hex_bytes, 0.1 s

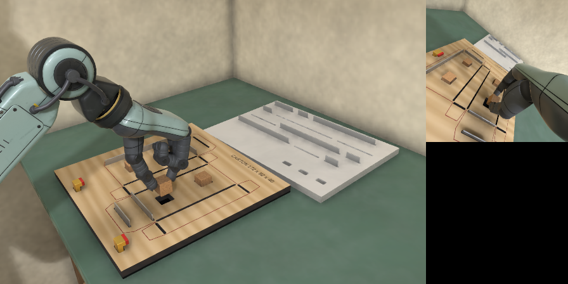R -108 383 577, 1 100 0, 82 -1 57, 9, tips 19 36 148, 22 74 150, 8 54 76, -13 52 67. Base. Camera 447, -3 48 87, 100 5 0

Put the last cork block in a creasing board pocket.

7FF7FB8158037FC80CFFF800800800800800800800800800800800800800800800
